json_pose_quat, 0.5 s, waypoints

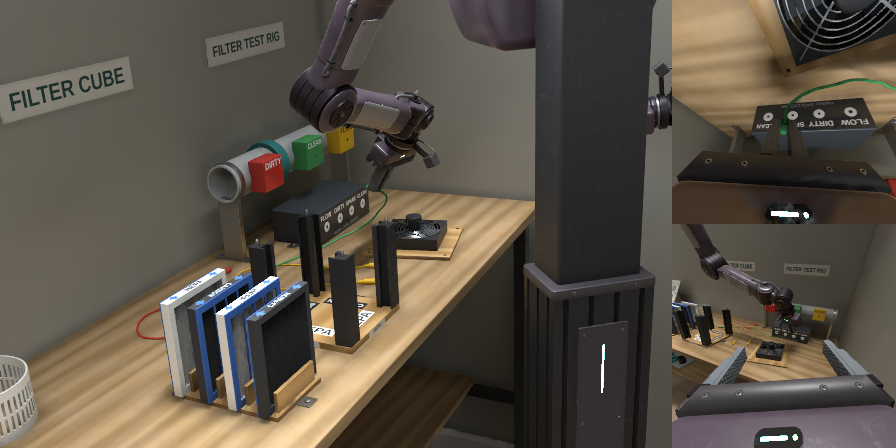R 325 -210 1045, 33 94 -7, 93 -32 17, 110. L 527 185 902, 45 33 -83, -59 81 0, 10. Base. Camera -1190 544 1425, 93 -14 -33, -18 -98 -8
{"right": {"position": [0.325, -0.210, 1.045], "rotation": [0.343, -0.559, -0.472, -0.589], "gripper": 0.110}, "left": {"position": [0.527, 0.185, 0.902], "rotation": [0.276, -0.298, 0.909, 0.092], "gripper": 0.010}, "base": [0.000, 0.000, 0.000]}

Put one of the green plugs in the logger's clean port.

{"right": {"position": [0.324, -0.210, 1.045], "rotation": [0.343, -0.558, -0.473, -0.589]}, "left": {"position": [0.570, 0.155, 0.851], "rotation": [0.269, -0.404, 0.865, 0.126], "gripper": 0.000}}
